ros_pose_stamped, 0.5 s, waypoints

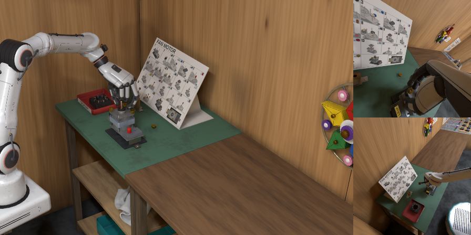R 662 45 128, 2 -3 -100, 45 -89 3, 35, tips 21 36 177, 33 93 178, 9 93 177, -14 57 93, -31 55 84. Camera -601 -1577 1217, 61 62 -49, 72 -69 2
pose: {position: {x: 0.6620, y: 0.0453, z: 0.1283}, orientation: {x: 0.973, y: 0.229, z: 0.005, w: 0.016}}
gripper: {position: 0.0354}
thumb: {thumb_x: 0.0215, thumb_y: 0.0361, thumb_z: 0.1766}
index: {index_x: 0.0334, index_y: 0.0929, index_z: 0.1777}
middle: {middle_x: 0.0091, middle_y: 0.0926, middle_z: 0.1773}
ring: {ring_x: -0.0141, ring_y: 0.0574, ring_z: 0.0931}
little: {little_x: -0.0306, little_y: 0.0550, little_z: 0.0843}

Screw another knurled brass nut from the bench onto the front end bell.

pose: {position: {x: 0.6611, y: 0.0439, z: 0.1294}, orientation: {x: 0.922, y: 0.387, z: 0.006, w: 0.013}}
gripper: {position: 0.0308}
thumb: {thumb_x: 0.0214, thumb_y: 0.0404, thumb_z: 0.1768}
index: {index_x: 0.0334, index_y: 0.0928, index_z: 0.1777}
middle: {middle_x: 0.0091, middle_y: 0.0923, middle_z: 0.1775}
ring: {ring_x: -0.0142, ring_y: 0.0575, ring_z: 0.0936}
little: {little_x: -0.0303, little_y: 0.0550, little_z: 0.0850}
